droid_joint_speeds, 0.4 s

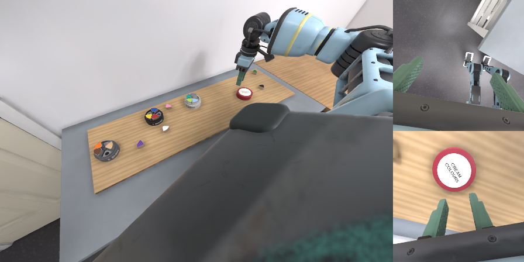R joints 138 88 -109 90 -89 89 -12, 421 -601 885, 0 0 -100, -25 97 0, 35. L joints 6 114 39 132 115 -85 53, 360 318 998, -1 0 -100, 0 -100 0, 110. Torso joints 361. Base. Head -46 54. Camera 181 -52 1252, 41 -42 -81, -72 -70 0

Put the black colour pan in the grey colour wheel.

[-0.02, 0.25, 0.10, -0.47, -0.10, 0.07, -0.27, 0.68, 0.03, 0.00, 0.01, -0.01, 0.02, -0.02, 0.00, 0.00, -0.009, 0.000, 0.000, 0.000, 0.00, 0.00]
